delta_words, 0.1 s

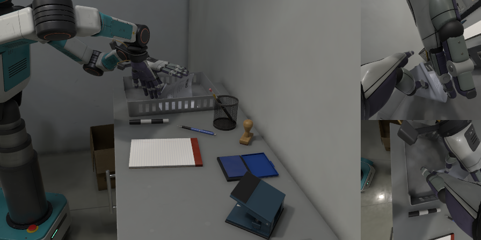R -158 513 1148, -25 85 -47, 43 53 73, 26, tips 56 104 74, 27 140 92, 4 150 97, -17 141 93, -40 120 81. L -43 519 1240, 45 87 -22, -73 50 47, 93, tips 15 -29 122, 27 -140 92, 4 -150 96, -18 -141 93, -38 -121 80. Camera 1349, 1 47 88, 100 -1 0

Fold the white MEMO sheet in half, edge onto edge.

R right 11 up 10 near 15 tipnear 4 ccw 8 tipright 1 open 1t500500500i500500500m500501500r500500500l500500501 L right 2 down 2 near 1 ccw 3 close 1t500500500i500500500m500501500r500500501l500501501
